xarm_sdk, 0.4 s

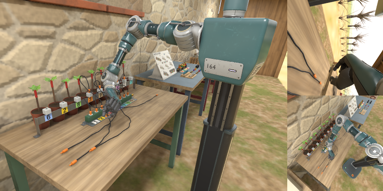R 312 -408 139, 73 16 -67, -19 98 3, 10, tips 15 29 124, 15 64 125, 6 44 74, -10 41 66, -22 39 60. Base. Camera 750 237 558, -68 -63 -37, -69 72 6
arm.set_servo_cartesian([311.8, -407.6, 139.4, 177.8, 47.9, -170.7])
arm.set_gripper_position(92)
arm.move_thumb(14.8, 28.8, 124.0)
arm.move_index(15.3, 64.5, 125.2)
arm.move_middle(6.4, 44.1, 74.0)
arm.move_ring(-10.1, 40.5, 65.7)
arm.move_little(-21.7, 38.7, 59.6)
base.move(0.0, 0.0, 0.0)

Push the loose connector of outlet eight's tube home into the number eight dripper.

arm.set_servo_cartesian([311.2, -408.1, 139.4, 177.8, 48.0, -170.7])
arm.set_gripper_position(95)
arm.move_thumb(14.9, 28.2, 124.3)
arm.move_index(14.9, 65.1, 125.1)
arm.move_middle(6.3, 44.0, 74.0)
arm.move_ring(-10.1, 40.6, 65.4)
arm.move_little(-20.9, 39.5, 59.0)
base.move(67.2, 17.7, 0.0)
